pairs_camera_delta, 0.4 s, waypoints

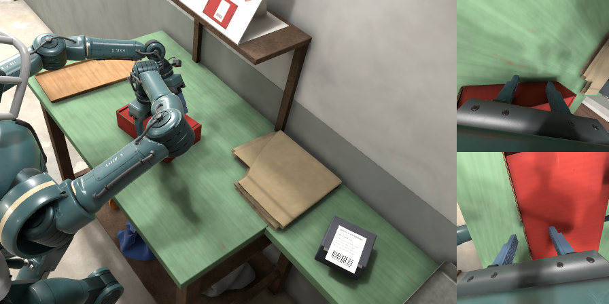R -240 -72 1274, -10 68 73, 61 -54 58, 64. L -169 -141 1402, 30 84 45, 73 10 -68, 56. Base. Camera 1780, 11 -68 -72

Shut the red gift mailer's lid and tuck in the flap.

R: position x=+30 y=-23 z=-49 rotation rx=+1.3 ry=+1.2 rz=+0.1 grip=-34 | L: position x=-36 y=-55 z=-16 rotation rx=+5.9 ry=+1.4 rz=-0.3 grip=-26 | base forward=+0 left=+0 turn_left=+0.0
